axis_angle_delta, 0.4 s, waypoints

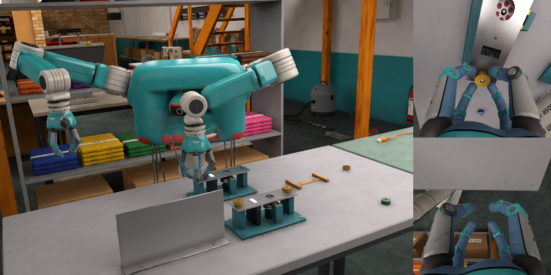R 419 -365 165, 0 1 -100, -32 -95 -1, 34, tips 0 -24 123, 24 0 123, 0 24 123, -24 0 123. L 448 28 84, -1 0 -100, 6 100 0, 31, tips 0 22 124, 22 0 123, 0 -22 123, -22 0 123. Camera 1581 59 522, -96 0 -28, 1 100 -5

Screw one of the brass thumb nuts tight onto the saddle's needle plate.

right position: 0.0 0.0 0.0; gripper: 3.4; thumb: 0.0 0.0 0.0; index: 0.0 0.0 0.0; middle: 0.0 0.0 0.0; ring: -0.1 0.0 0.0
left position: 0.0 0.0 0.0; rotation: -0.04 0.03 -1.00 2.8; gripper: 2.3; thumb: 0.0 -0.6 0.0; index: -0.4 0.0 0.0; middle: 0.0 0.5 0.0; ring: 0.5 0.0 0.0
